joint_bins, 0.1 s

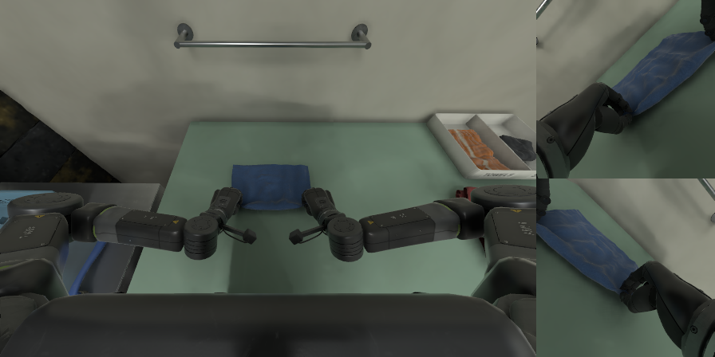R joints 61 49 -111 139 -11 -83 98, 336 -128 21, 28 4 -96, 95 16 28, 0, tips 15 45 122, 20 57 126, 4 54 125, -12 49 122, -27 51 109. L joints 55 46 -103 137 -11 -84 92, 337 103 19, 27 -4 -96, -94 18 -28, 0, tips 15 -44 122, 21 -57 125, 4 -54 124, -12 -51 122, -28 -52 109. Torso joints 295. Base. Head 0 54. Camera 82 0 573, 55 0 -84, 0 -100 0

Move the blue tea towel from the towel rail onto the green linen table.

128 129 128 128 127 129 128 0 128 128 128 128 128 128 128 128 128 128 128 128 128 128 128 128 129 128 128 127 128 128 0 128 128 128 128 128 128 128 128 128 128 128 128 128 128 128 128 128 128 128 128 128
